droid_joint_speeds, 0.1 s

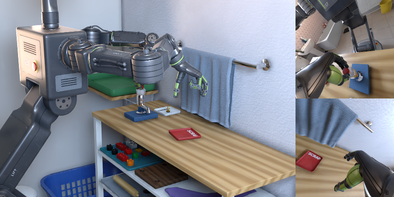R joints 103 85 -96 130 -118 79 -111, 412 -363 225, 0 1 -100, 93 -36 -1, 92, tips 15 -7 124, 24 101 125, 6 101 125, -10 40 66, -21 39 60. L joints 86 16 -90 58 122 -98 -106, 485 62 157, 1 0 -100, 87 50 1, 16, tips 15 -32 124, 24 -62 125, 6 -65 125, -10 -41 64, -21 -40 57. Torso joints 382. Base. Camera -692 -1605 681, 57 78 -28, 81 -59 0

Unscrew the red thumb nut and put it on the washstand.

[-0.01, 0.00, -0.01, 0.01, -0.02, -0.01, 0.01, 0.04, 0.000, 0.000, 0.000, 0.000, 0.000, 0.000, 0.000, 0.000, 0.000, 0.000, 0.000, 0.000, 0.000, 0.000, 0.000, -0.02, 0.39, 0.00, 0.49, 0.13, 0.67, 0.94, 0.99, 0.000, 0.000, 0.000, 0.000, 0.000, 0.000, 0.000, 0.000, 0.000, 0.000, 0.000, -0.013, 0.000, 0.000, 0.000, 0.006, 0.000, 0.000, 0.00]
